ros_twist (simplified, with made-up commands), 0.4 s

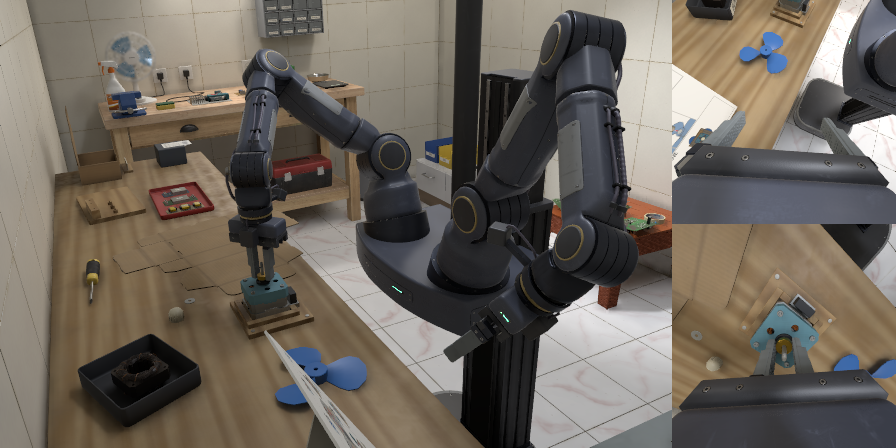R 434 -56 102, 0 0 -100, -66 75 0, 23. L 262 431 176, 23 -60 -76, -94 -35 0, 110. Base. Camera 713 983 640, -37 -85 -38, -91 42 -5

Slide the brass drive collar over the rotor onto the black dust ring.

right_twist: {linear: {x: 0.000, y: -0.001, z: -0.005}, angular: {x: 0.00, y: 0.00, z: 0.00}}
right_gripper: {position: 0.035}
left_twist: {linear: {x: 0.000, y: 0.000, z: 0.000}, angular: {x: 0.00, y: 0.00, z: 0.00}}
left_gripper: {position: 0.110}
cmd_vel: {linear: {x: 0.000, y: 0.000}, angular: {z: 0.000}}
